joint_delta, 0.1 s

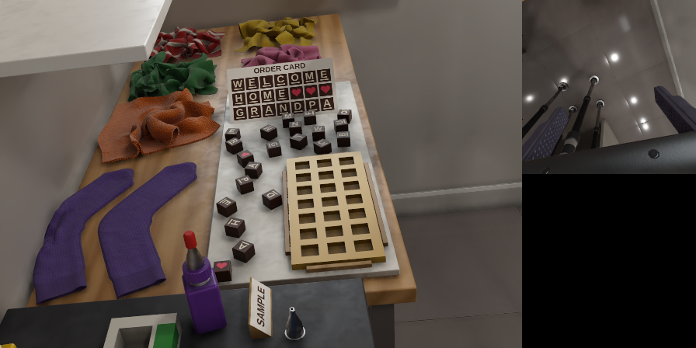R joints 8 101 74 116 73 100 53, 400 -385 272, 0 0 -100, 0 -100 0, 110. Torso joints 687. Camera 485 1137 671, 25 -81 -54, -97 -22 -12

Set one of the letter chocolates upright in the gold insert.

R500500500500500500500460
